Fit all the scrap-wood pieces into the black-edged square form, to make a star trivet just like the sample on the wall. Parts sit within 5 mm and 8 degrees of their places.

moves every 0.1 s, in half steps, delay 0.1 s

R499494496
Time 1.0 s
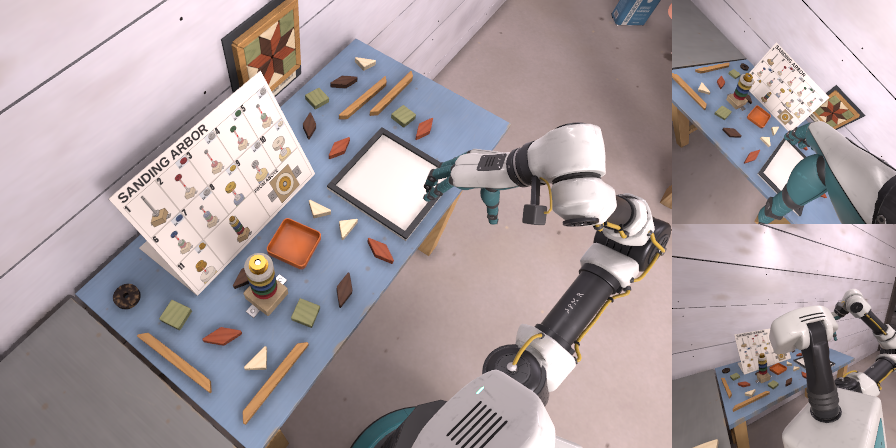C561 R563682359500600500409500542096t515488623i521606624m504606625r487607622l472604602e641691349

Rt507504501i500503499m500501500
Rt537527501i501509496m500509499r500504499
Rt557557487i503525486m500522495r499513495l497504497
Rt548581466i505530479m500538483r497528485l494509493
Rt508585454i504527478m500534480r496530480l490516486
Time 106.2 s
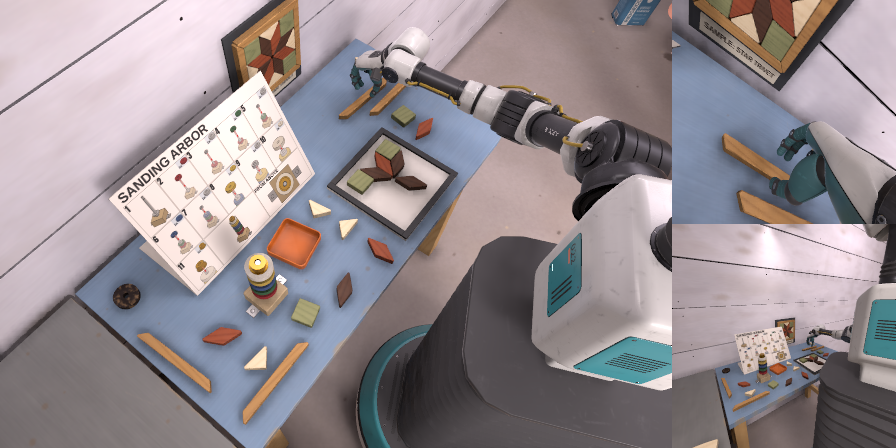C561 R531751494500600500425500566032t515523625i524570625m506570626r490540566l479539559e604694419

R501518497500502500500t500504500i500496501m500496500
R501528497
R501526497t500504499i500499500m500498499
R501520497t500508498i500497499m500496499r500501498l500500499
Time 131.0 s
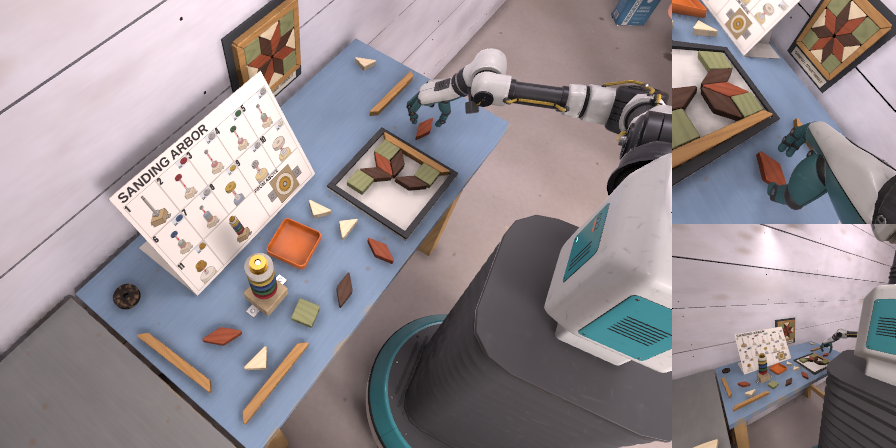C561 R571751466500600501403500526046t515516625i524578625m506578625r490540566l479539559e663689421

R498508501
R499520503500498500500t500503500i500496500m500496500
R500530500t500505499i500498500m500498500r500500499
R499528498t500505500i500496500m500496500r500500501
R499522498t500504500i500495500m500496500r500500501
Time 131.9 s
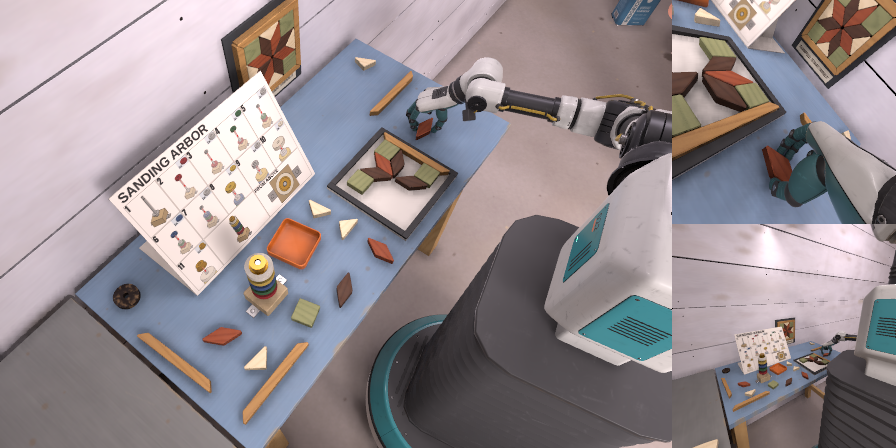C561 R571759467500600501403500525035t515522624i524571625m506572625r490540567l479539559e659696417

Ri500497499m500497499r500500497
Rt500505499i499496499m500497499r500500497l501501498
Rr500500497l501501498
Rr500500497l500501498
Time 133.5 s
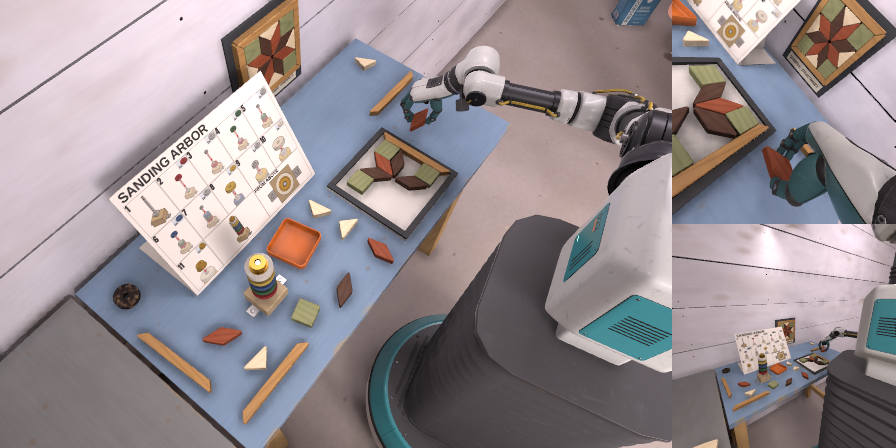C561 R561745463500600500405500532031t515524624i524570626m506571625r490541559l479540554e655698417

R446496450499518498500
R455498445500520500500
R469498436500520500500
R483498428502520499500t501505499r500501499
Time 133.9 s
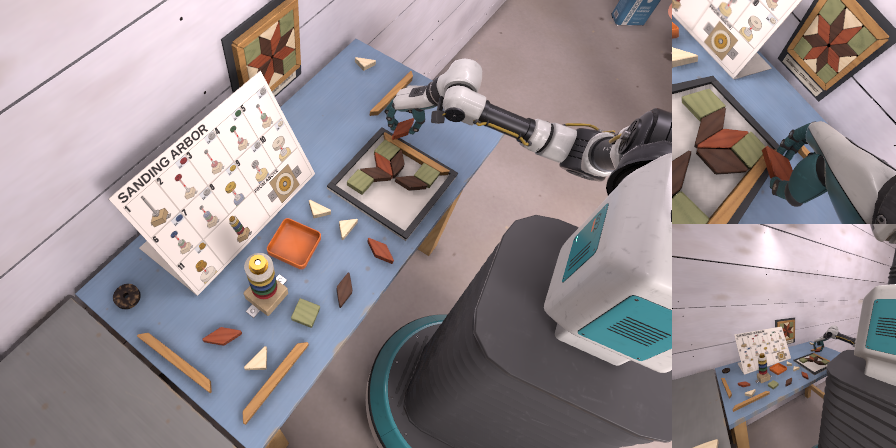C561 R552745452500600500410500545031t515524624i524570626m506571625r490541559l479540554e643712405

R499500418502520499500
R512502414500520500500
R522508424500518500500
R526512437500516500500
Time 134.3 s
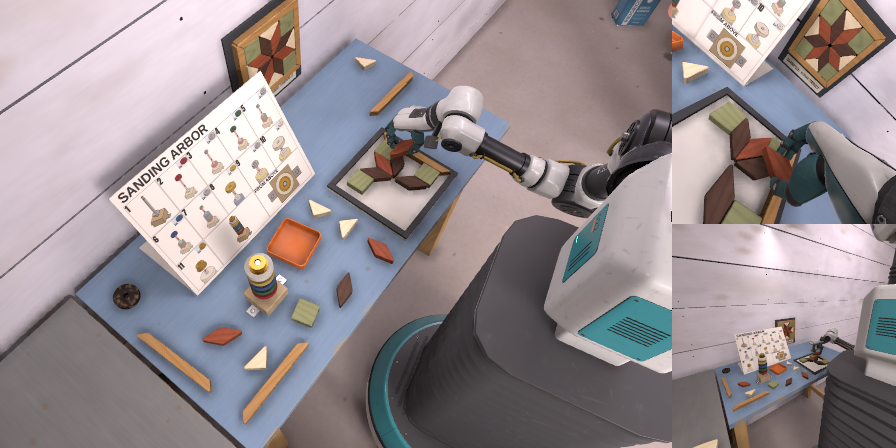C561 R554746436500600500417500556031t515524624i524570626m506571625r490542559l479540554e641721387

R521516455499510498500
R512514473499506498500
R505510488
R501504496
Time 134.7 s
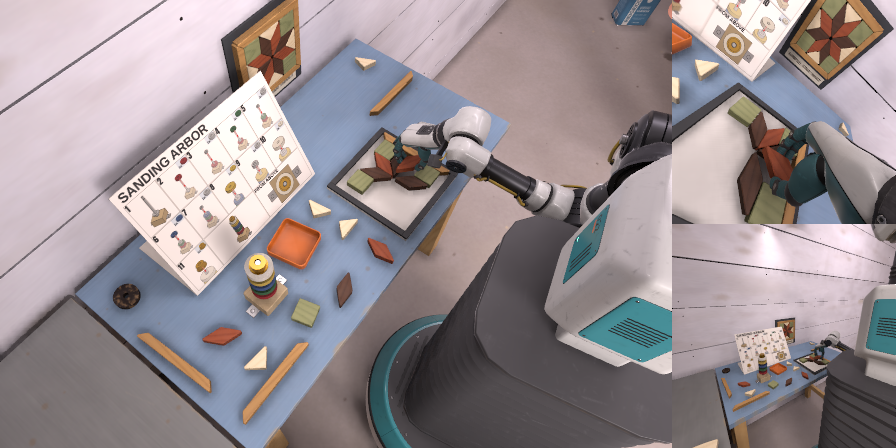C561 R557749430501600500421500561031t515524624i524570626m506571625r490542559l479540554e642723378

hold
hold
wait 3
R499502498500504500500
R499506498500508500500
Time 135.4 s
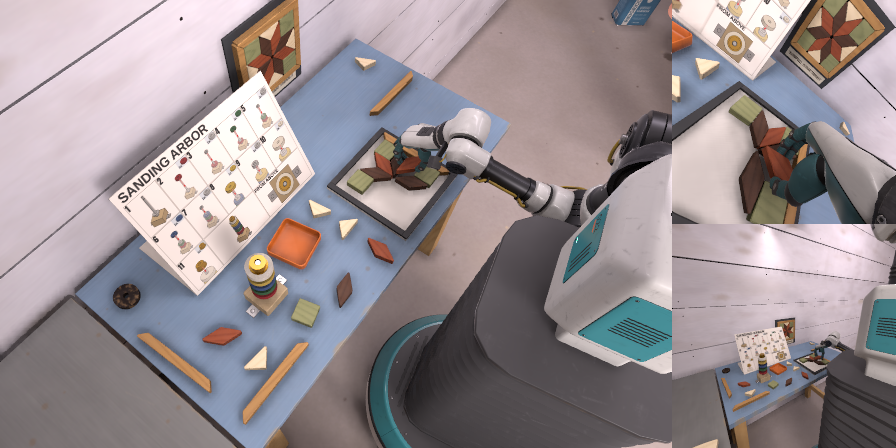C561 R557750430501600500421500561031t515524624i524570626m506571625r490542559l479540554e642723377

R499510498
R499510498
R499512498
R499510498t501504499m500499500
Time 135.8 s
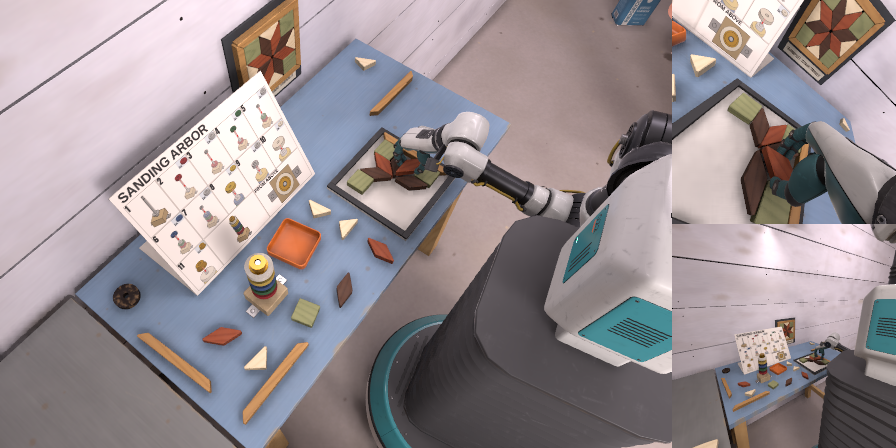C561 R557752430501600500423501564031t515524624i524570626m506571625r490542559l479540554e642724375

R499506498t500501500i500499500
Rt500499500i500501500m500501500
Rt500497500i500503500m500503500
Rt500497500i500504500m500503500
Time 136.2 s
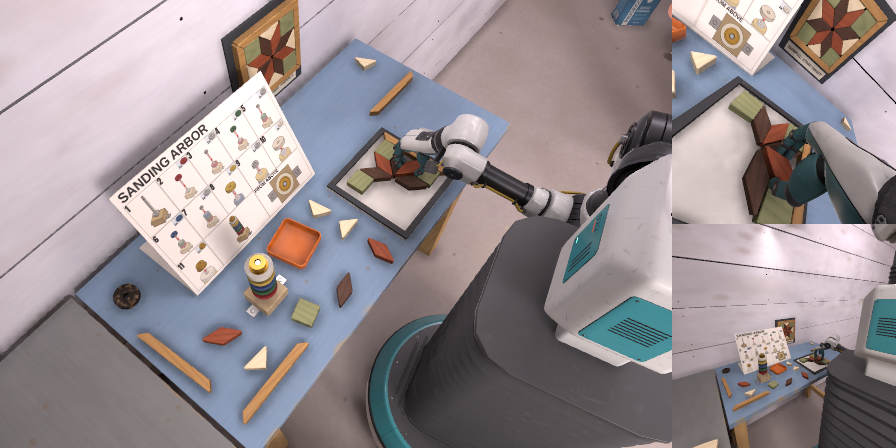C561 R557753430501600500423500564034t515522624i524571626m506572625r490542559l479540554e642724375

Ri500503500
hold
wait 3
R499486498
R499472503t500503500i500496500m500496500r500498507l500499506
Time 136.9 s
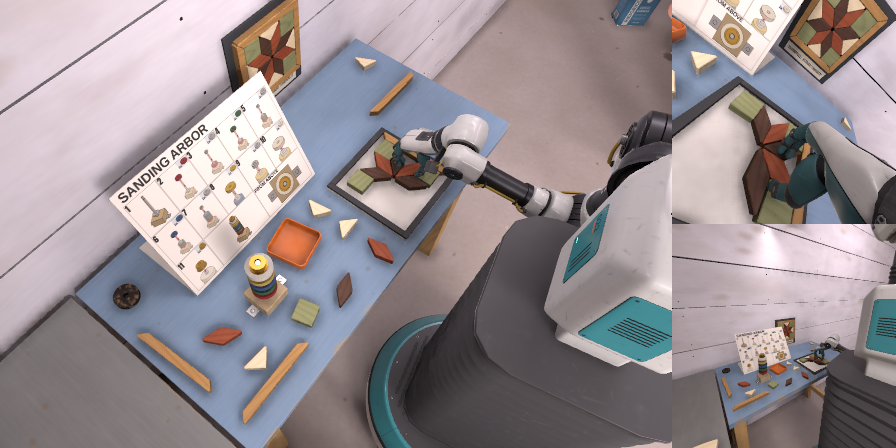C561 R557753430501600500423501564039t515520624i524574626m506574625r490542559l479540554e642724375

R496464520t500505500i500497500m500498500l500499505
R495468542t500506499i500497499m500498499r500500502l500500502
R492480568t500501500i500498500m500499500r500500502l500500501
R492492587t500504500i500497500m500497500r500500499l501500500
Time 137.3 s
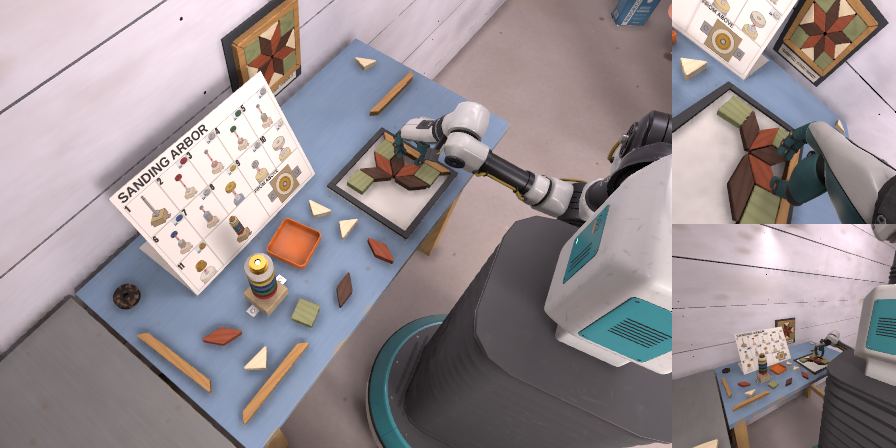C561 R556747438501600500423501564030t515525624i524570625m506571625r490540564l478539558e643721386

R491496602t500500501i499500500m500500501r500500502l501500501
R490496606t500498500i500501500m500500501l500500501
R491496608t500497500
R490496606
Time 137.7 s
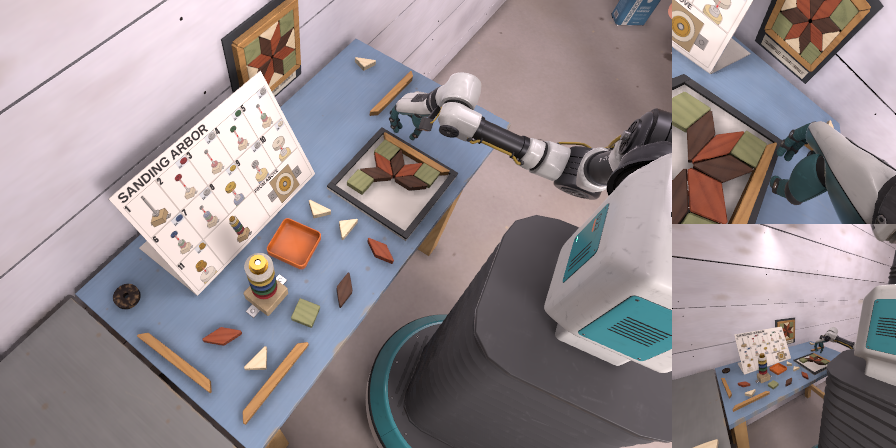C561 R555747459501600499423501563031t515524624i524570625m506570626r490540566l479539559e641713404

R490496606m500500499
R491496604503498501500
R491496597
R493498588
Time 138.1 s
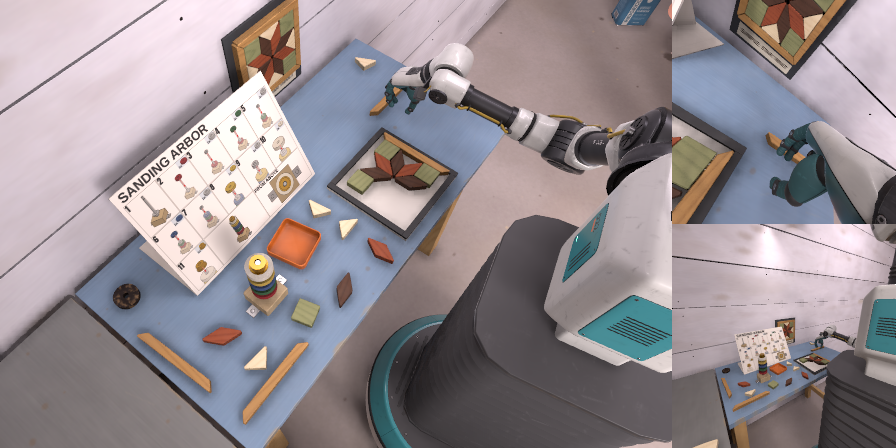C561 R553747480501600500422501563031t515524624i524570625m506570625r490540566l478539559e633707414

R494502580
R495506569
R494508552
R495510537
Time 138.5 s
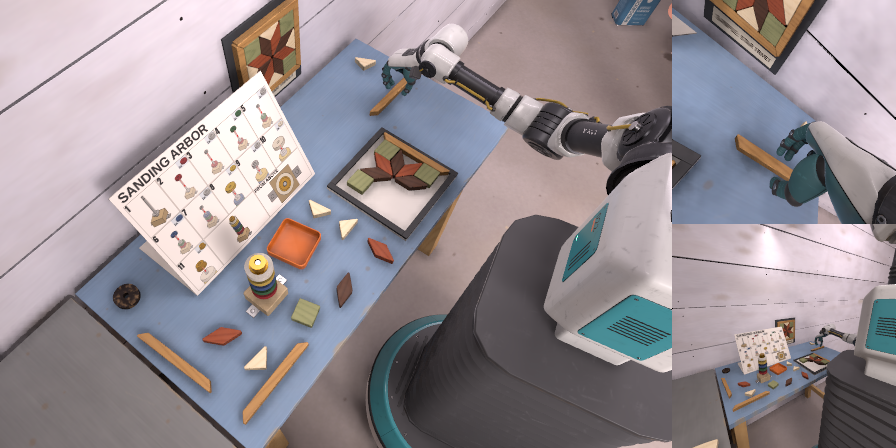C561 R552749495501600500422501563031t515524624i524570625m506570625r490540566l478539559e622702419

R499510521
R501508510
R501504502
R500500500
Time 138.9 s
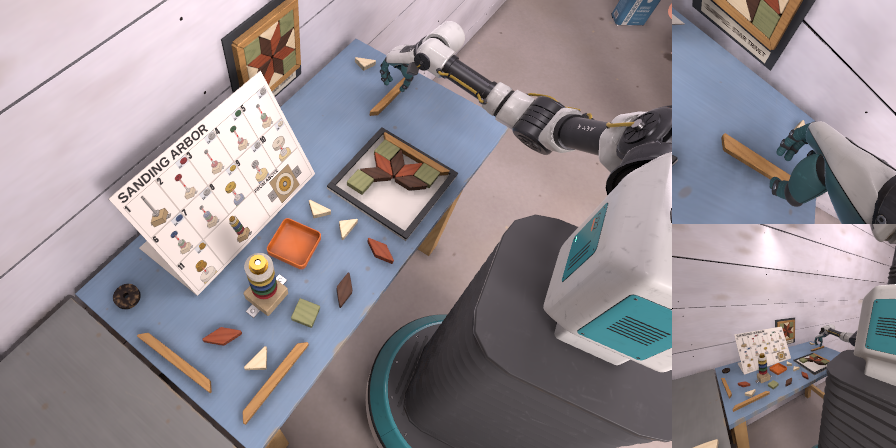C561 R552751499501600500422500563031t515524624i524570625m506570625r490540566l478539559e619700420

hold
hold
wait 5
R503494495
hold
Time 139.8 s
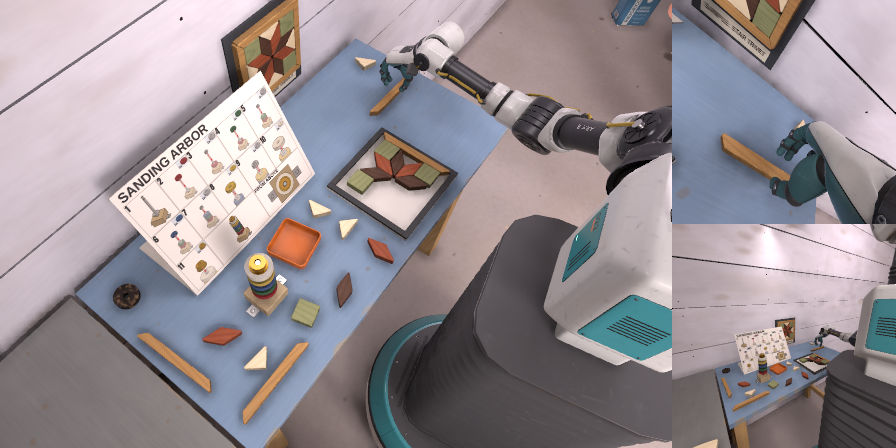C561 R551751499501600500422500563031t515524624i524570625m506570625r490540566l478539559e619700420

hold
R501496497
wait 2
R499508498500498500500
R497520499t500504500i500496500m500496500
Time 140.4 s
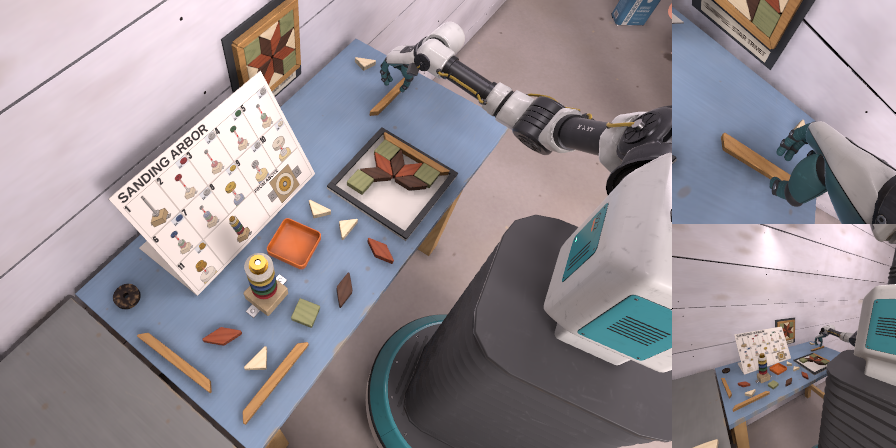C561 R552752499501600500422500562031t515524624i524570625m506570625r490540566l478539559e618700420

R497528499i500498500m500499500r500500499
R499526498t500504500i500496500m500496500r499500500
R501520497t500504500i500495500m500496500
R501510496t500504500i500495500m500496500r500500501
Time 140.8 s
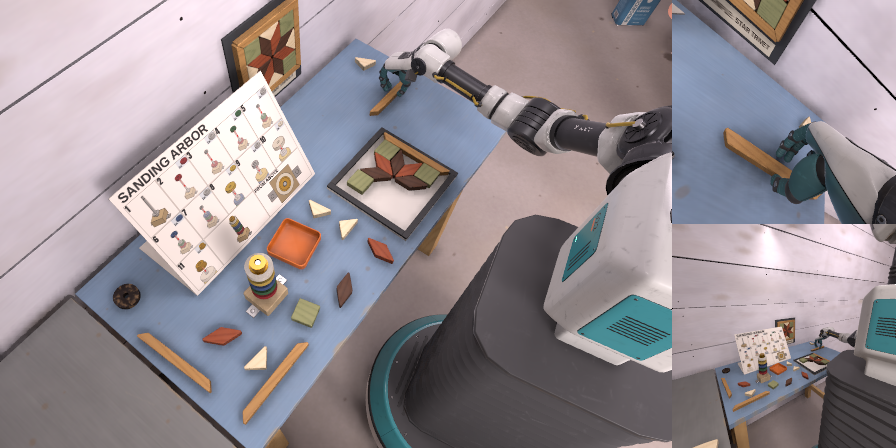C561 R551758499501600500422500562022t515528624i524565625m506566625r490540566l478539559e616701419

R501502497i500496500m500496500
Rt500503499m500498499r500500499
Rt500506498i499497499m500498499r500500497l501500497
hold
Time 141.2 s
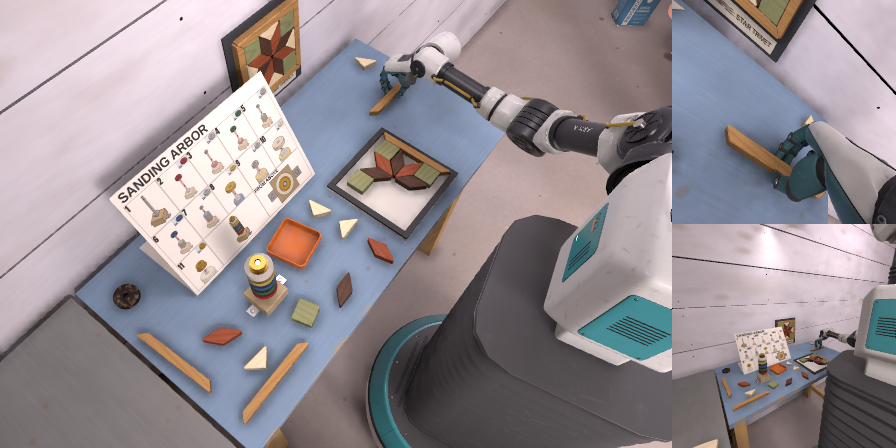C561 R551759499501600500422500562017t515531624i524562626m506563625r490540565l479539559e615701419

Rt500506499i499496499m500498500r500500497
Rr500500497l500500498
Rm500497499l500500498
Rt501506499r500500497l500501498
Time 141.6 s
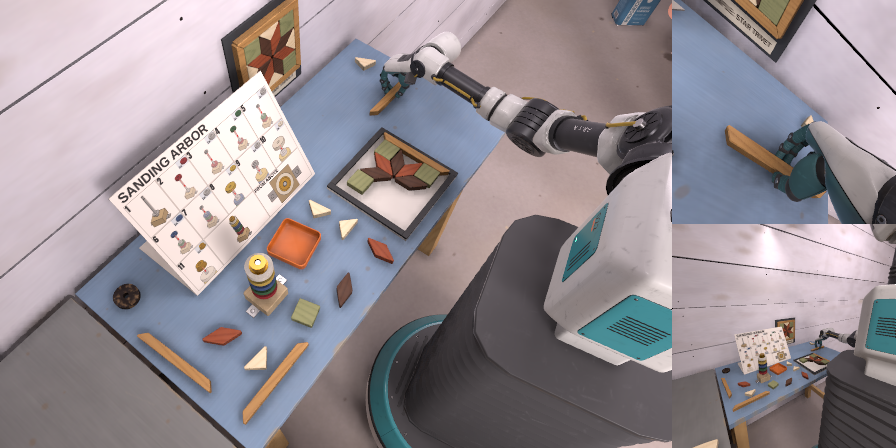C561 R551759499501600500422500562016t515531624i523562626m506563625r490540561l479539555e615701419

hold
Rr500501498l500501498
hold
R501488496
R501476496r500501499l500501499
R501462496
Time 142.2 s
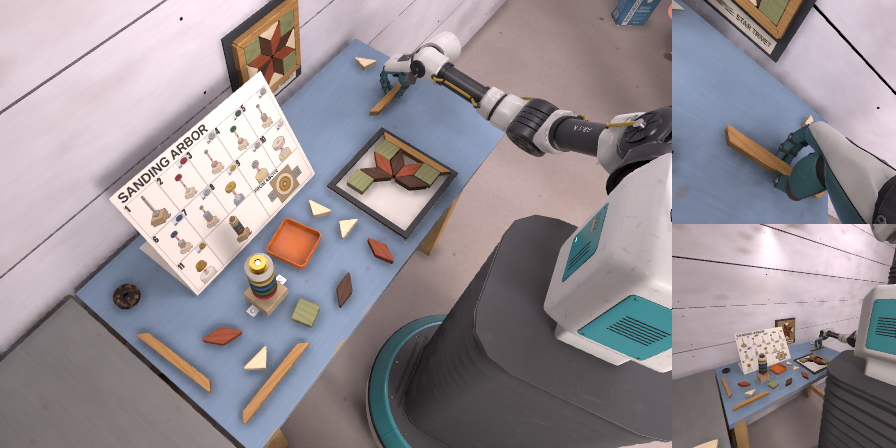C561 R551758499501600500422500562016t515531624i523562626m506563625r490541559l478541553e616701419

R499450490
R493446477
R486446456
R476460432
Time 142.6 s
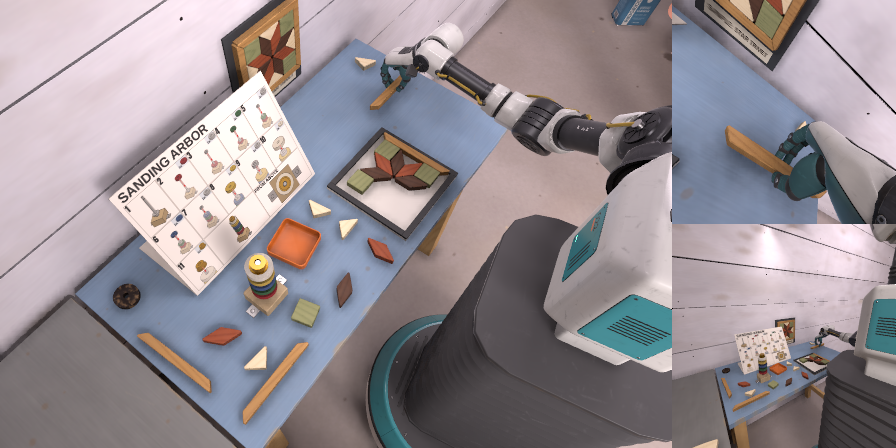C561 R550749496500600501422500562016t515531624i523562626m506563625r490542558l478542552e620702419

R467476410500498500500
R460490395
R461494391
R460496389
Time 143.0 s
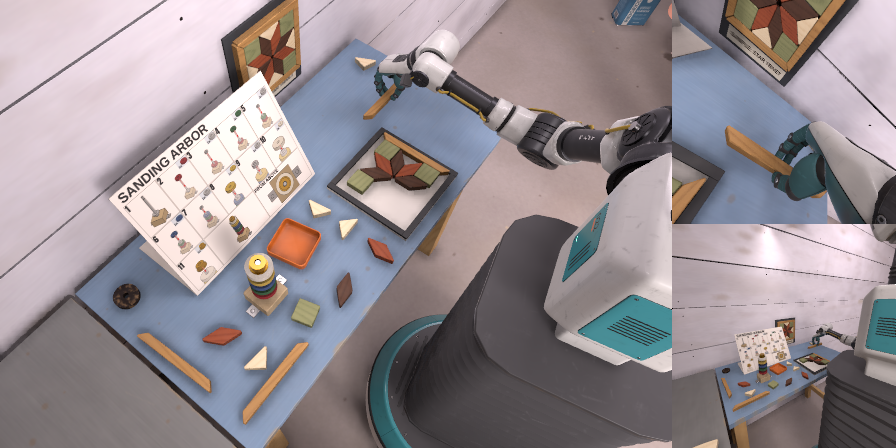C561 R543745479500600501421500562016t515531624i523562626m506563625r490542558l478542552e622710410

R460498389
R458498390498498501500
R459500391
R461504399
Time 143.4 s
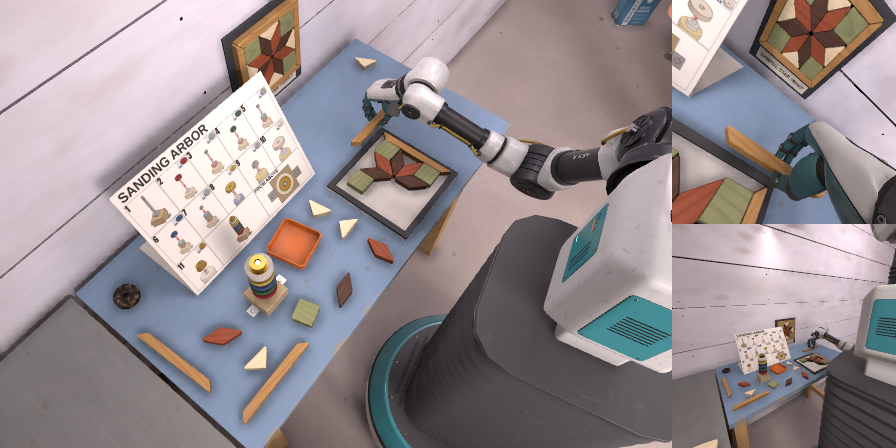C561 R535745457500600500421500561016t515531624i523562626m506563625r490542558l478542552e616718394

R468510414
R477514436
R486516458
R493512477
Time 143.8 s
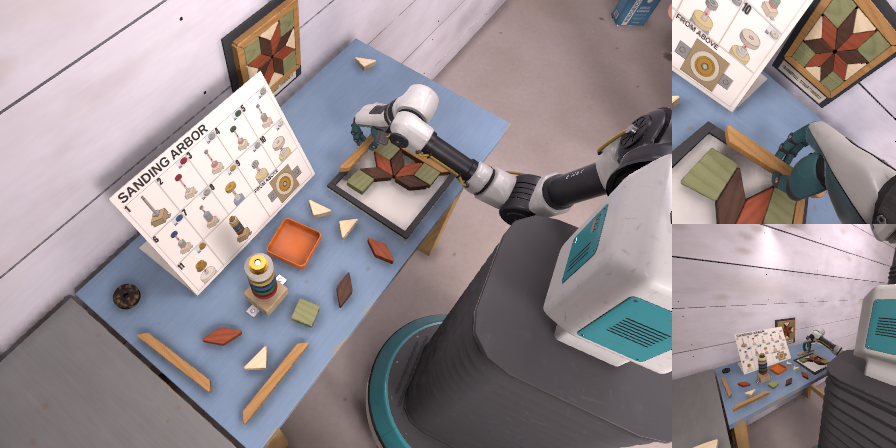C561 R529748441500600500421500561016t515531624i523562626m506563625r490542558l478542552e610721381

R497506490
hold
hold
hold
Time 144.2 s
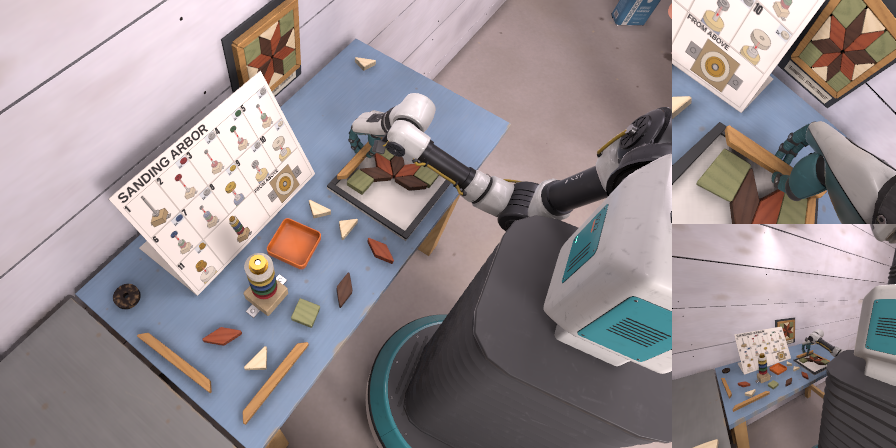C561 R528750440500600500421500561016t515531624i523562626m506563625r490542558l478542552e610721380

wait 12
R499500498499500498500
R501504497
R501508497
R501510497
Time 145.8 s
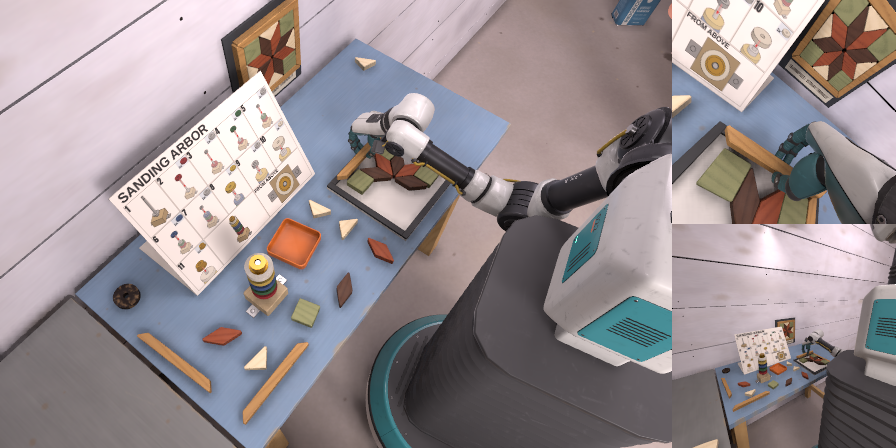C561 R528751440501600500421501561016t515531624i523562626m506563625r490542558l478542552e610721380

R499510498
R501510497
R501514497
R501516497t500505499i500497499m500499500
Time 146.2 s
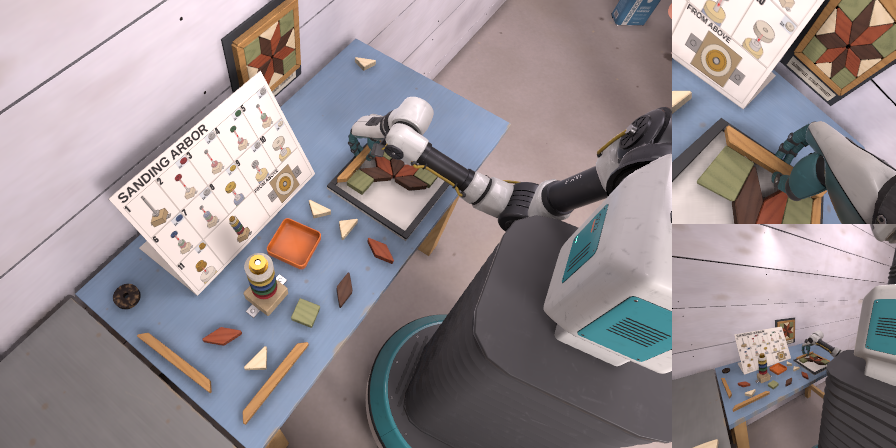C561 R528754440501600500421501561016t515531624i523562626m506563625r490542558l478542552e610722380

R501512497t500502500i500499500
Rt500499500i500501500m500501500
Rt500497500i500503500m500503500
Rt500497500i500504500m500504500
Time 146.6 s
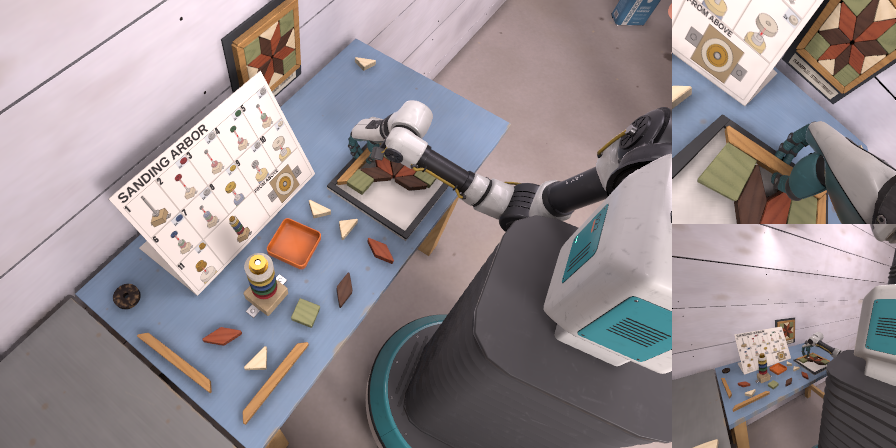C561 R528756440501600500421501561019t515530625i524563626m506564625r490542558l478542552e611722379

Rm500502500
hold
Rm500499500
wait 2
R499484498
R500468500t500495500i499507500m500505500r500500501l500499501
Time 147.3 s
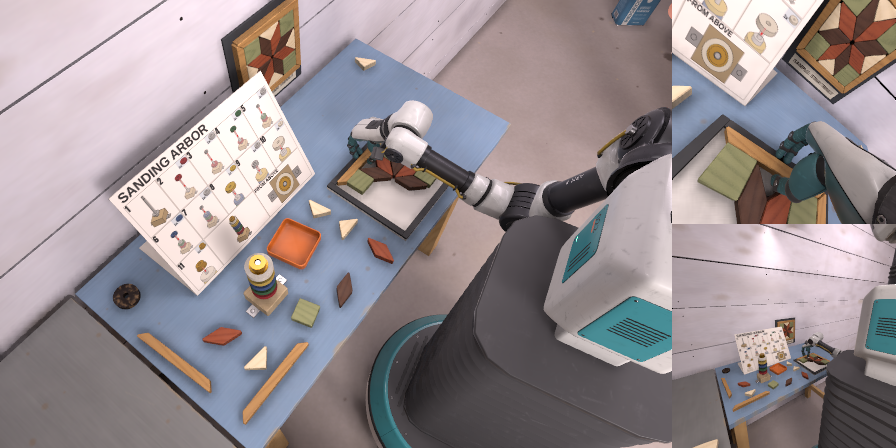C561 R528756440501600499421501561023t515527625i524566626m506565625r490542558l478542552e611722379

R507454510500502500500t500484500i500517500m500516500r500499504l501498503
R521452525500504500500i500515500r500499504l500499502
R539466550500508500500m500510500r500500504l501498503
R555484573500510500500r499501503l501498503
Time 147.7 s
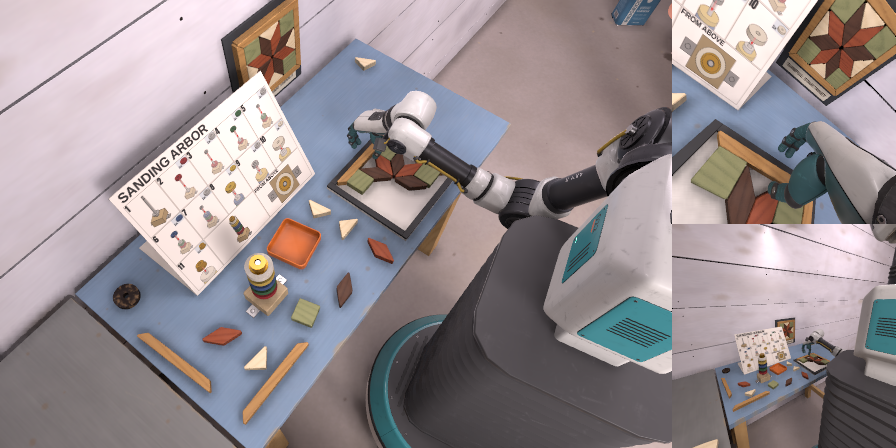C561 R531748443501600500422501562052t515513625i523582626m506580625r490541562l478540555e613721386

R568494587500514500500r500500502
R572496592502514499500r500500502l500500502
R572496592502514499500
R572494592500514500500r500500502
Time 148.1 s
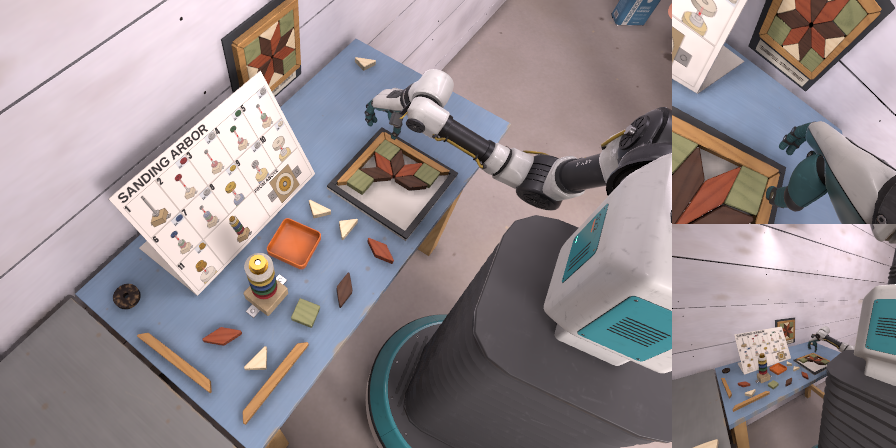C561 R544747461501600500428501569056t515511625i523583626m506582625r490541565l479538558e627715401

R572494592500514500500r500499501l500501501
R572496594500514500500
R570496593503514501500
R570494593503514501500
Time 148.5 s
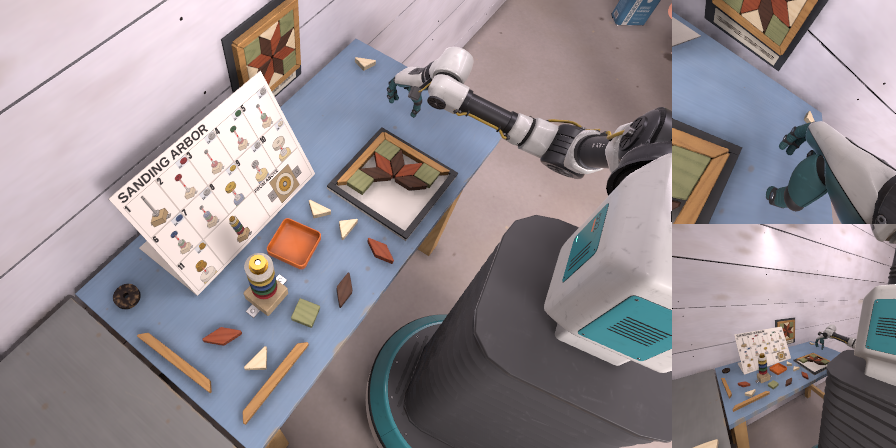C561 R559747480501600499435501576056t515511625i523583626m506582625r490540566l479539559e639706414

R572496592502514499500
R572496592500514500500
R572494592500512500500
R572494594503512501500
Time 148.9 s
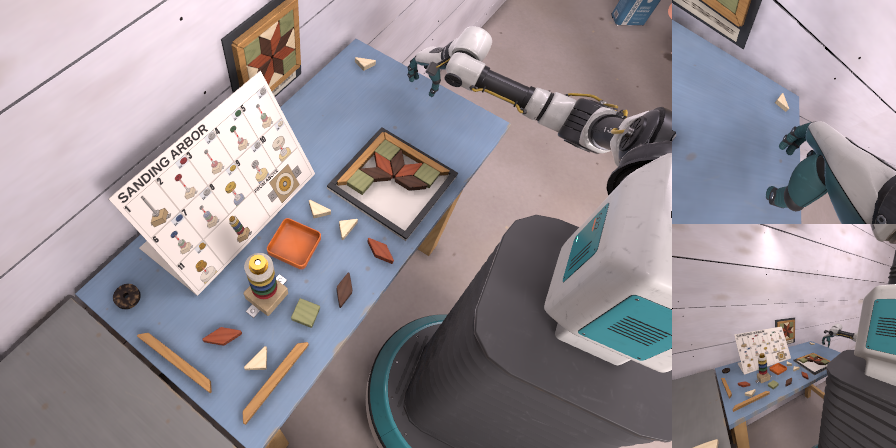C561 R573747499501600499442501582056t515511625i523583626m506582625r490540566l479539559e644696422

R569496591503514501500
R565496584502514499500
R553494567502510499500
R542494552502508499500
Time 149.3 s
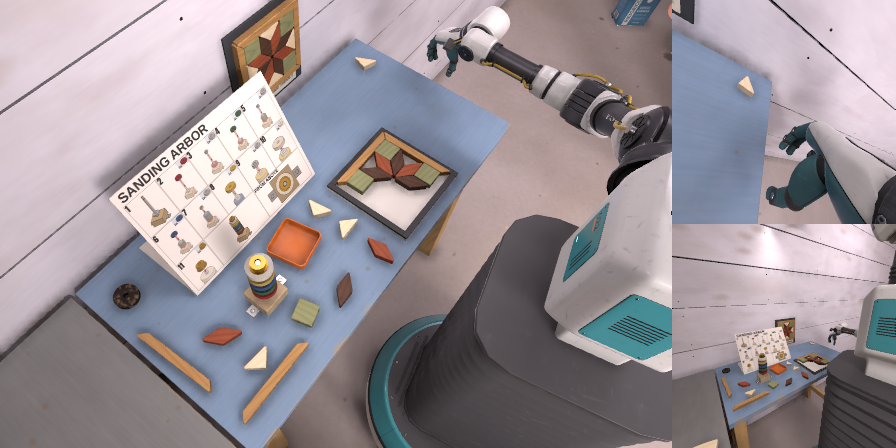C561 R587747517500600500450500586056t515511625i523583626m506582625r490540566l479539559e640691428

R529496537502506499500
R517496522
R509496508502502499500
hold
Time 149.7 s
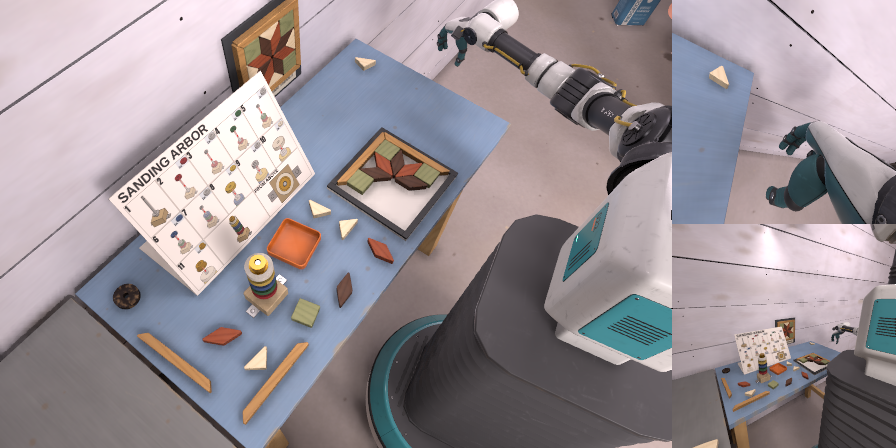C561 R592747525500600500452500588056t515511625i523583626m506582625r490540566l479539559e636689429

hold
hold
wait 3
R500496494
hold
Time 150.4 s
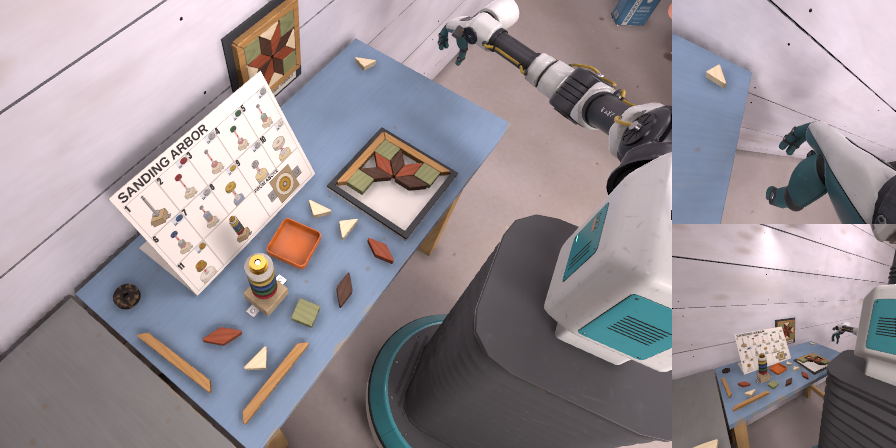C561 R592747525500600501453500588056t515511625i523583626m506582625r490540566l479539559e636689429

hold
hold
hold
B498496507
B496490518
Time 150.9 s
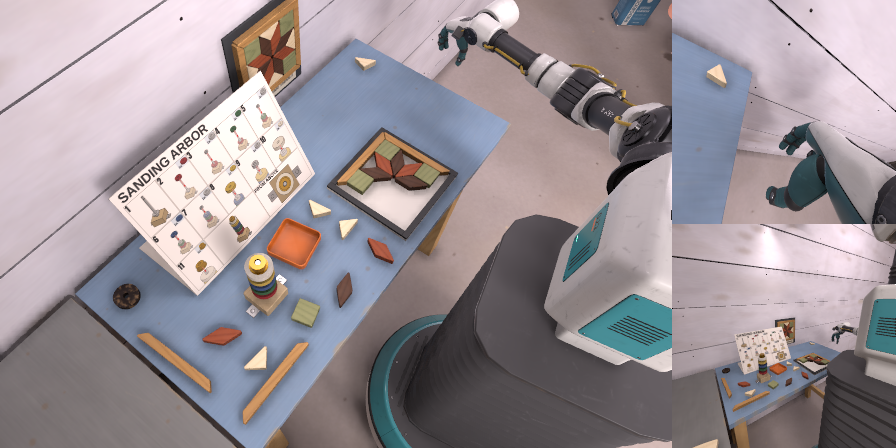C561 R592747524500600501453500588056t515511625i523583626m506582625r490540566l479539559e636689430

B493483530
B491476541
B489470551
B488468556
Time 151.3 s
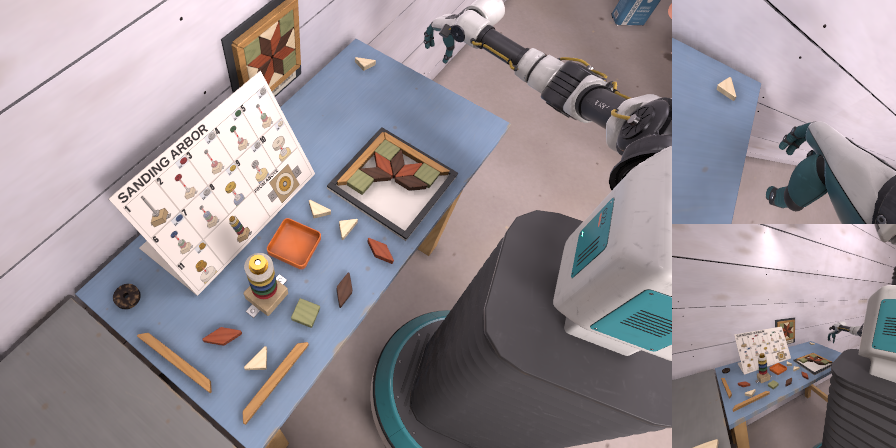C561 R578747527500600501444500583056t515511625i523583626m506582625r490540566l479539559e630689439

B487465561
B487465561
B488466559
B489469555
